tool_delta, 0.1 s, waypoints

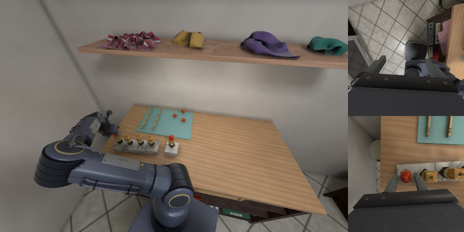R -389 620 482, 2 94 35, 100 0 -5, 45. L -465 291 -131, 0 100 0, 44 0 90, 110. Base. Head -64 43. Camera 1576, 0 69 73, 100 0 0

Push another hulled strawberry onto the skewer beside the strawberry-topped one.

R500500499500500500500 L500500500500500500500 B500500500 E502500
